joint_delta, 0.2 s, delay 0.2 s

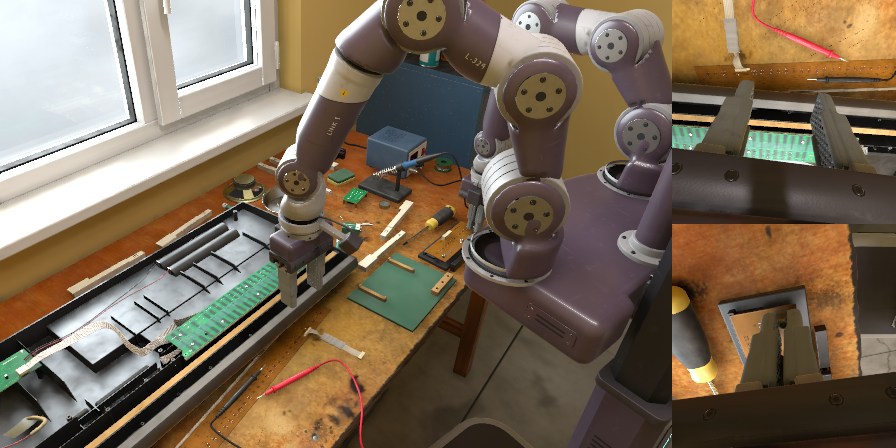R joints -1 38 42 97 -1 3 -99, 369 -181 797, 0 0 -100, -98 -19 0, 8. L joints 43 8 42 106 0 24 -33, 285 400 948, 0 0 -100, -17 98 0, 50. Torso joints 748. Base. Camera -272 793 1553, 63 -52 -57, -62 -79 4

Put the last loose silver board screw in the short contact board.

R498501503501498495504499 L499501500499500500501500 B500500500
